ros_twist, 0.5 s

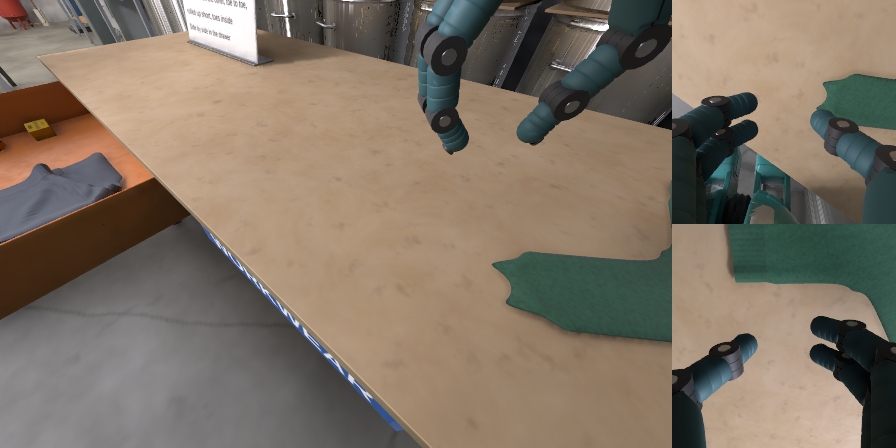R 437 -429 952, 0 0 -100, -81 59 0, 39, tips 0 -29 146, 12 27 147, -12 27 147. L 350 -107 954, 0 -1 -100, -2 -100 1, 39, tips 0 28 146, 12 -27 146, -12 -27 147. Base. Head 0 48. Camera 187 0 1032, 67 0 -74, 0 -100 0

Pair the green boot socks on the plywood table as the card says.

right_twist: {linear: {x: 0.000, y: 0.000, z: 0.000}, angular: {x: 0.00, y: 0.00, z: 0.00}}
right_gripper: {position: 0.038}
right_thumb: {thumb_x: 0.000, thumb_y: 0.000, thumb_z: 0.000}
right_index: {index_x: 0.000, index_y: 0.000, index_z: 0.000}
right_middle: {middle_x: 0.000, middle_y: 0.000, middle_z: 0.000}
left_twist: {linear: {x: 0.000, y: 0.000, z: 0.000}, angular: {x: 0.00, y: 0.00, z: 0.00}}
left_gripper: {position: 0.038}
left_thumb: {thumb_x: 0.000, thumb_y: 0.000, thumb_z: 0.000}
left_index: {index_x: 0.000, index_y: 0.000, index_z: 0.000}
left_middle: {middle_x: 0.000, middle_y: 0.000, middle_z: 0.000}
cmd_vel: {linear: {x: -0.025, y: -0.039}, angular: {z: -0.081}}
head: {pan: 0.00, tilt: 0.00}
